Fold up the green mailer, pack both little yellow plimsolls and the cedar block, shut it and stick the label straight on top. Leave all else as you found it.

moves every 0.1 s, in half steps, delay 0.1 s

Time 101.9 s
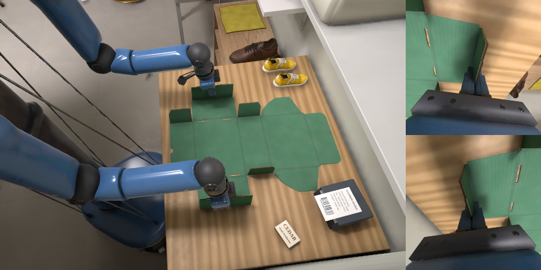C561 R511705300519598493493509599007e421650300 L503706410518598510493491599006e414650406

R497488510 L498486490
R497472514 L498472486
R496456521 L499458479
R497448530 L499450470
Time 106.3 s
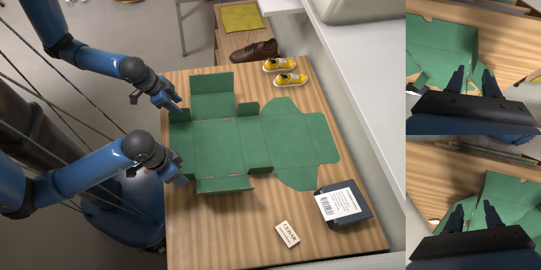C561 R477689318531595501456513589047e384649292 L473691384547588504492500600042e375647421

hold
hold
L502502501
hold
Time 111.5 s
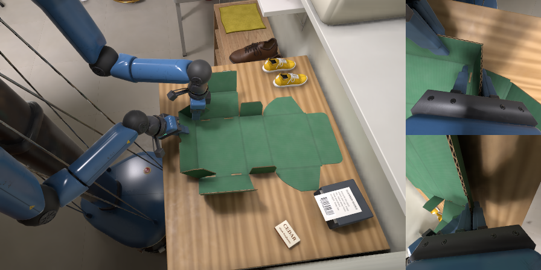C561 R478705366555578530419558494007e396650288 L486705384488599499493500600026e416650403

L517452502502500470500
L521434504503500466500
R503504499499500511500 L523438503504504469507
R509502500497500523500 L527460504504512475500
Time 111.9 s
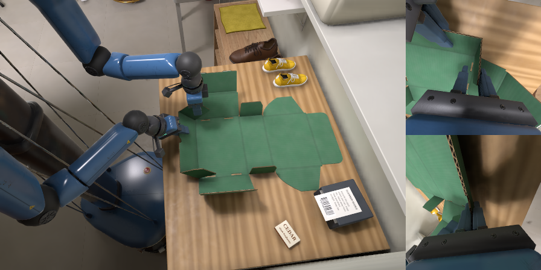C561 R478705366554578530419558494007e396650288 L490695384508600500493500600026e409651404

R513500500497500534500 L531480504504520484513
R515500501497500538500 L534492503504528496500
R515502501496500540500 L536496504506534501511
R513504500496500540500 L538498503508536502500
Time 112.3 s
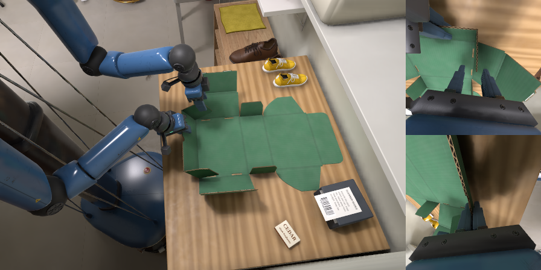C561 R480704367538588529409541493007e401651295 L495689385520598501507498600039e409651404

R512506499497500538500 L540498504507536504507
R512508499497500534500 L542498505507536504500
R509510500497500530500 L543498503508536502506
R507512499496500525500 L543498503506534501500
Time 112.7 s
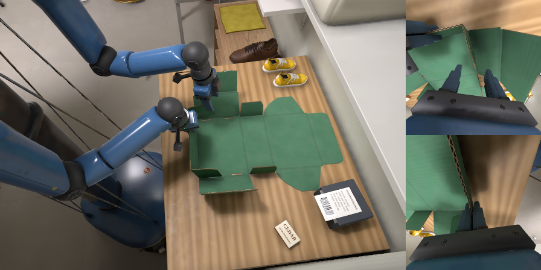C561 R483703367514595527402517493007e411651303 L504688386519598501535493594052e418650403

R503514499497500519500 L545498504506534501507
L545500504506536501500
L543500503507536504506
R495516497497500505500 L540500504507534504500
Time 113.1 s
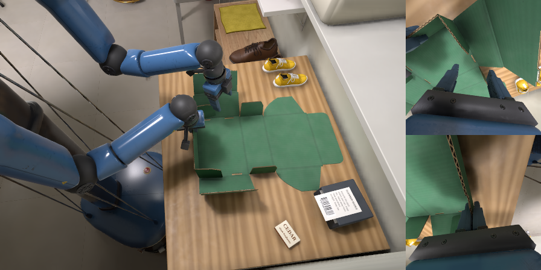C561 R485702367504596527400506493007e417650307 L513688387518598501558489580065e426648401

L540500504506534505504
L538500505505534507500
L536502504504534509505
L535504502504534509500
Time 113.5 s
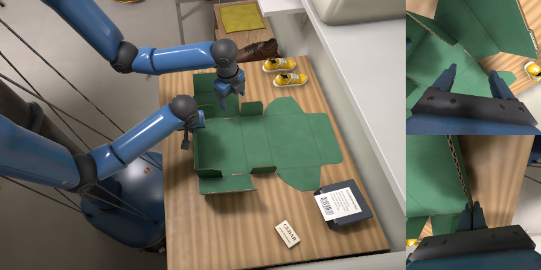C561 R485702367504596527400506493007e417650307 L522688387514599501578488561075e436644400

L535502502506534510504
L534502503506534510500
L536504504506534510505
L536506504506534510500
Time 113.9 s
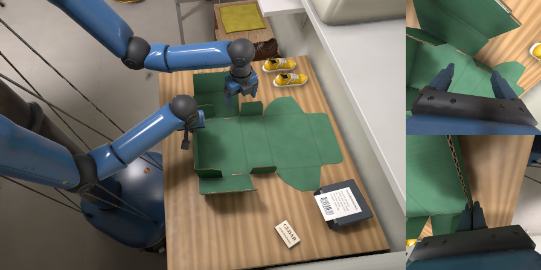C561 R485702367504596527400506493007e417650307 L529688388507600503592492538084e447639399

L534506503504534509505
L534506503504534509500
L528504503504526509500
hold
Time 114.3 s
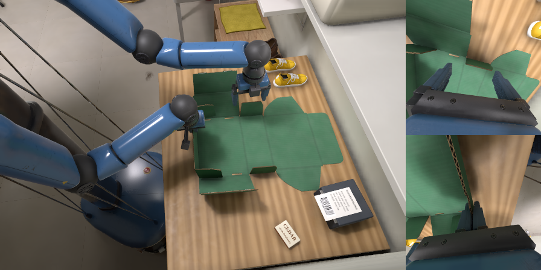C561 R485702367504596527400506493007e417650307 L536690388501600506599499512094e457631398

L502500501500502500500
hold
L502500501
hold
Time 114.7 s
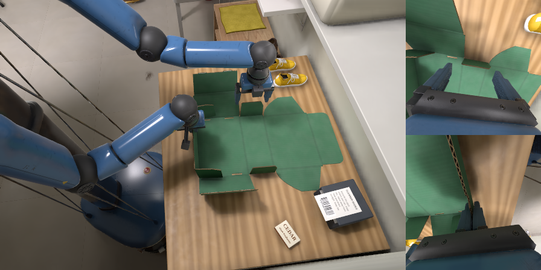C561 R485702367503596527400505493007e417650307 L538690388499600507600500507094e459630397

L504508500502500501500
L513538502509502500500
L521570504513502500500
L517582502509502500500
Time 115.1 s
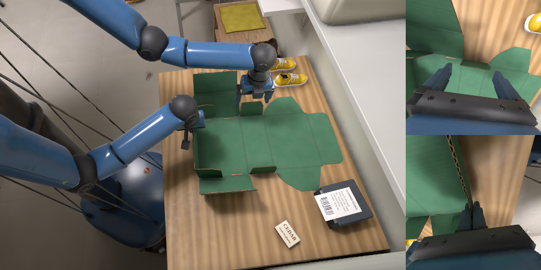C561 R485702367504596527400506493007e417650307 L539693389499600510600500507094e461628396

L509576500
L500550500
L491516500
L489492499
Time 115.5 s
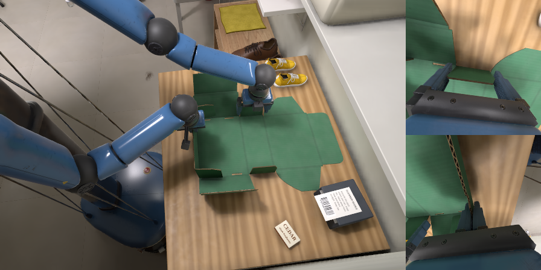C561 R485702367503596527400505493007e417650307 L540708389499599514600500506094e468621394

L488478501
L482468500
L474464498
L463462497496500503500
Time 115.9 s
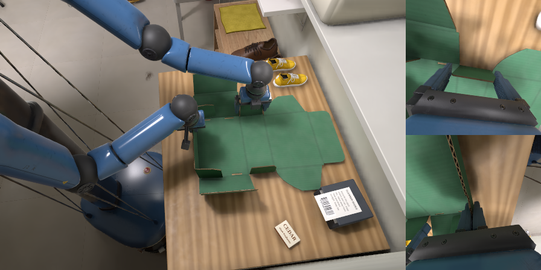C561 R485702367503596527400505493007e417650307 L538703389500599514600499506094e461628395

L452462498490500502500
R494516499498500504500 L443468498487500503500
L436476497487500505500
L430484497488500505500
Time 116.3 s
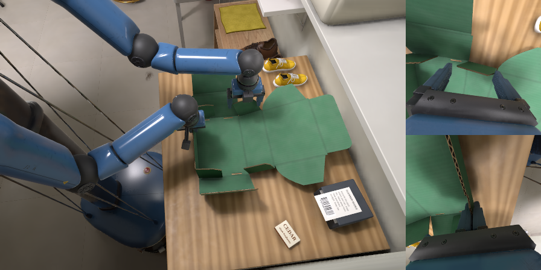C561 R485702367503596526400505492007e417650307 L530694388502600508600497506094e450636398

L428492496488500505500
L430502497
L439510497
L452514498
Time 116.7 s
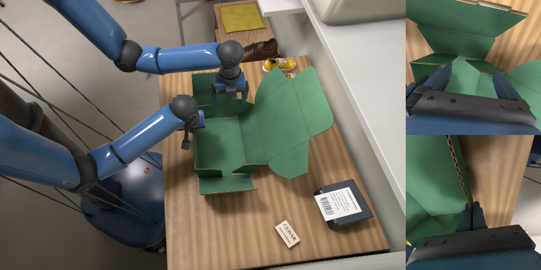C561 R485702367503596526400505492007e417650307 L516690387503600501600497506094e437644400

L465516498497500505490
R502514501 L479516498
R505514503 L490516502499500506480
R509514504498504504500 L497516501
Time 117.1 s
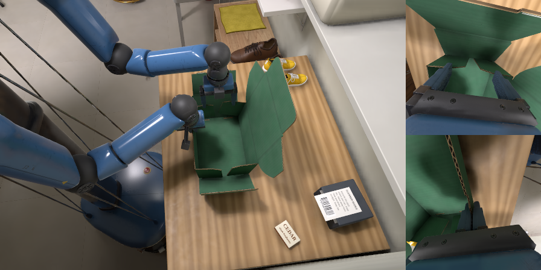C561 R485702367503596526400505492007e417650307 L508692387502600500600498506094e430647401

R512514508498504504513 L500518500500500504478
L502516501
R504514506499502502519 L501514503
hold
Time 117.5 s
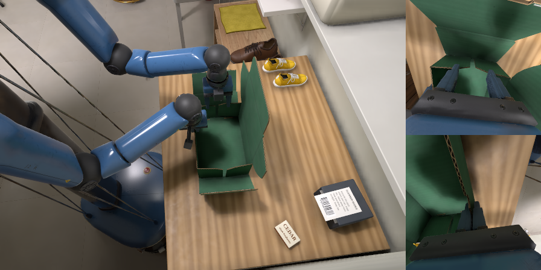C561 R486702367501596526400503493007e420650309 L508693386501600501600499506063e430647401

hold
R504502502 L501514503
R503498499500500500504
R501480494
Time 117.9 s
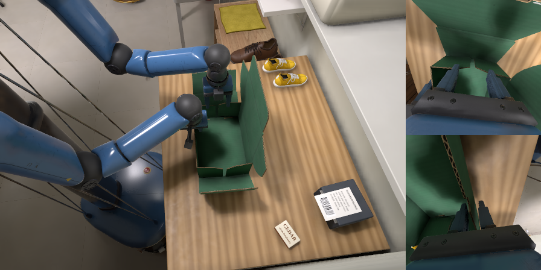C561 R486704368501597526400503494026e420650309 L507693387501600500600499506064e430647401

R502458487500500500504
R503440481500502500500
R502434479500506500500
R495452469500516500500
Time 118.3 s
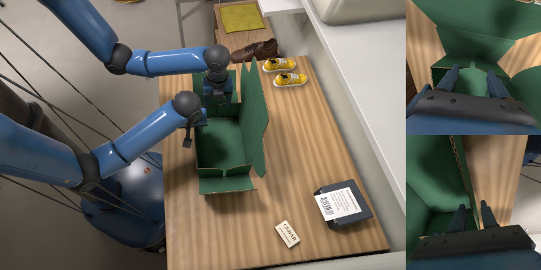C561 R486695365502596526400503494034e419650308 L508693387501600500600499505064e430647401

R490478457500526500503
R485492445502532501500
R480496437502532501500
R478498431502532501500
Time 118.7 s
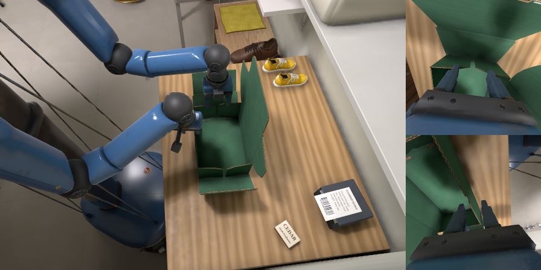C561 R484688356506596526401503512037e413651303 L508693387501600500600499505064e430647401

R479498429500532500500
R486500433500532500500
R494502435500532500503
R499502435502532501500
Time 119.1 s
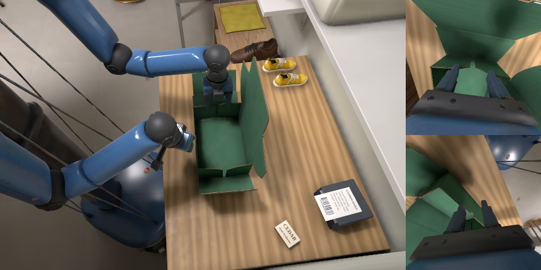C561 R479687341513596525407503536037e400651297 L508693387501600500600499505064e430647401

R499502435502532501505
R502502434500532500500
R503504435500532500500
R505504436500532500500
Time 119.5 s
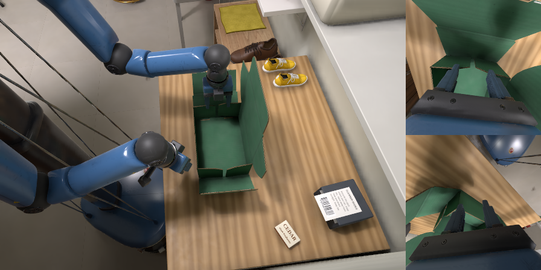C561 R478687326519596523418503558042e391650296 L508693387501600500600499505064e430647401

R506502434501532498505
R507502432501532498500
R510502431500532500509
R519502427500532500500
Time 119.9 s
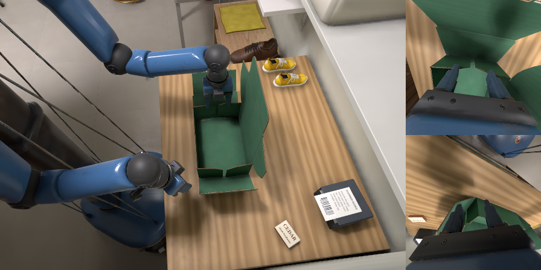C561 R478688311525595519435502576047e386650298 L508693387501600500600499505064e430647401

R526502421500532500510
R534500423500532500500
R543500432500532500507
R548500452500532500500
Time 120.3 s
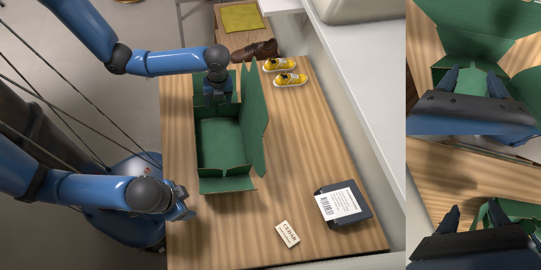C561 R483688294529595513456501590066e390650302 L508693387501600500600499505064e430647401

R554500473500530500504
R565498490500528500500
R580496500500526500503
R596494505500526500500
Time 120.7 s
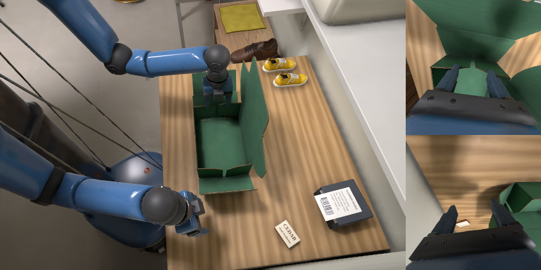C561 R494688286531595507477501597077e401651300 L508693387501600500600499505064e430647401

R604494507501524498500
R571496506501516498500
R526498502
hold
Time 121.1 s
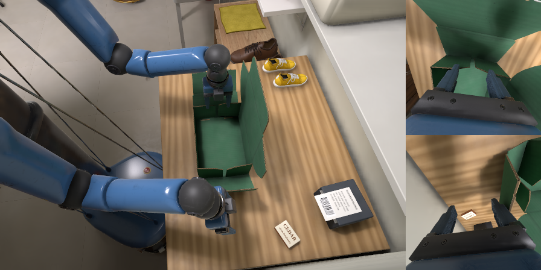C561 R513686287533595502494500600080e418651297 L508693387501600500600499505064e430647401

hold
hold
R504502502
R505502503
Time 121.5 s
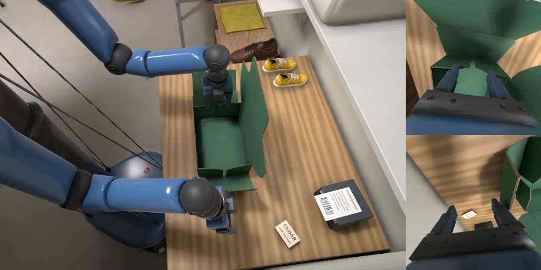C561 R513686287533594502494500600080e418651297 L508693387501600500600499505064e430647401

R506504501
R506504501
hold
hold
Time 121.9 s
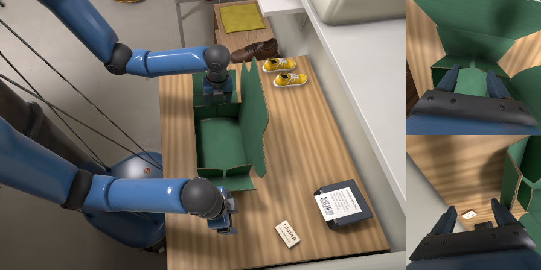C561 R514687287533594502494500600080e418651297 L508693387501600500600499505064e430647401

R502500505
R502502532501498503500
R500504558
R500494563
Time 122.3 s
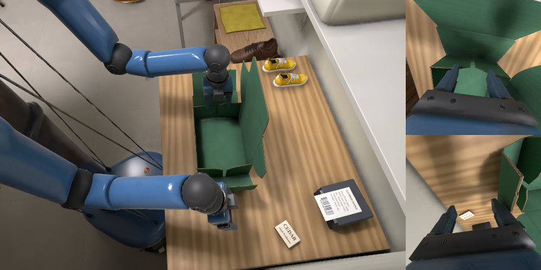C561 R514687292532595502493500600080e418651297 L508693387501600500600499505064e430647401

R499486555500500504500
R499488560503498508500
R498494571506496510500
R496506576510496516500
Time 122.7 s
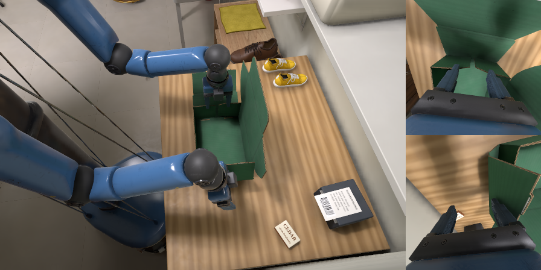C561 R513684305529596504492498600080e419650299 L508693387501600500600499505064e430647401

R497520579512498521500
R498532577512498526500
R498542572511498528494
R498548557506498523500
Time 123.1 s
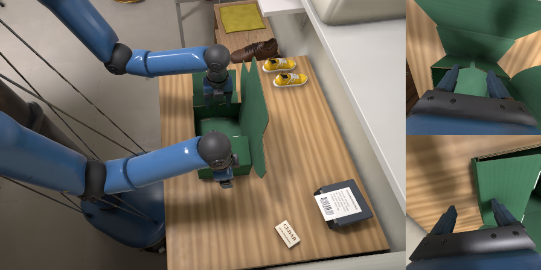C561 R512689322512599512492489599080e427649302 L508693387501600500600499505064e430647401

R499550542501500516480
R498550526499500511500
R501546512500500509484
R502544501
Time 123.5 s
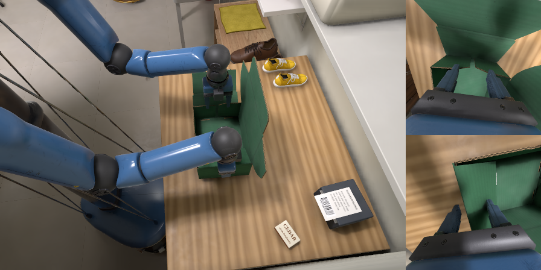C561 R511699330500599514493486599053e433647305 L508693387501600500600499505064e430647401

R504540493497500501481
R504534491494500499500
R504526493489500499485
R503526490483500498500
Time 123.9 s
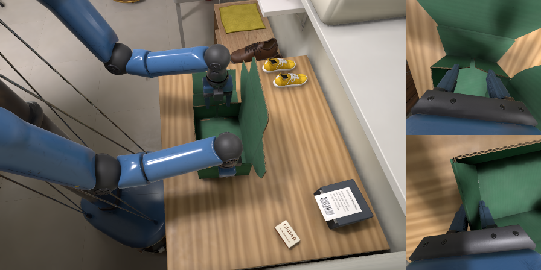C561 R511706328499599511493489599025e434646305 L508693387501600500600499505063e430647401

R503524495483500498492
R503526495487500500500
R502532496493500501500
R502534496
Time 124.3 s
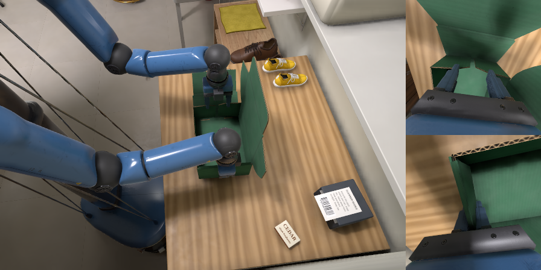C561 R511709327500600501493499600016e435646306 L508693387501600500600499505064e430646401

R501532498
R500526500
R500522500
R500522500
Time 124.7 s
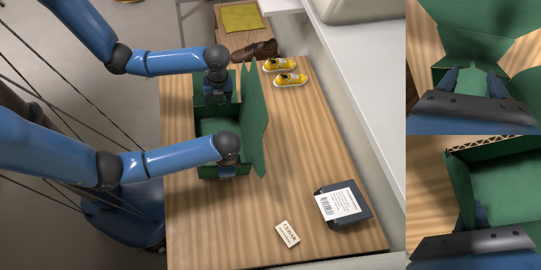C561 R512712327500600500493500600015e435646307 L507693387501600500600499505064e430647401

R500524500
R500530500
R500534500
R500536500
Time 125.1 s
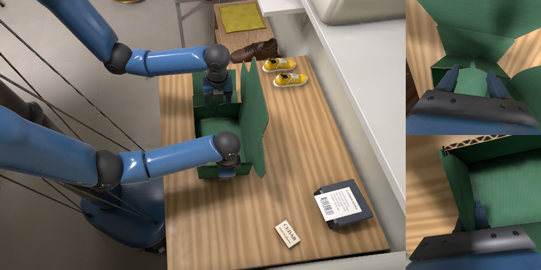C561 R511713326500600500493501600014e435646307 L507693387501600500600499505064e430646401

R500536500
hold
R500532500
R500520500
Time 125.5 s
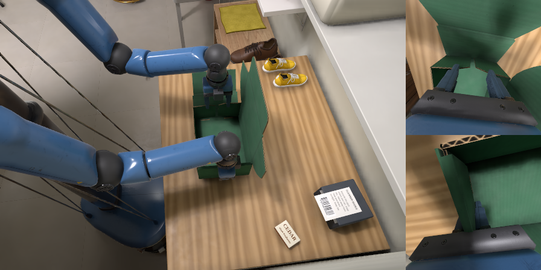C561 R511714326500600500493500600014e436646307 L507693387501600500600499505064e430646401

R500508500
R500506500
hold
hold
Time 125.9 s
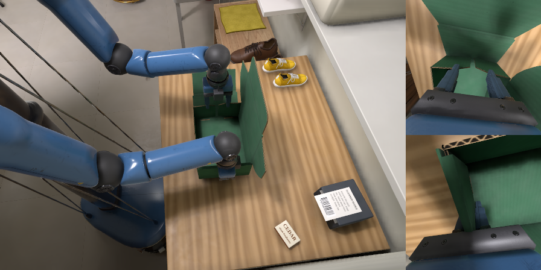C561 R511713326500600500493500600014e435646307 L507693387501600500600499505063e430647401

L501498503501494494500
L495482502500488487494
L467472499499484479500
L440472499500482478490
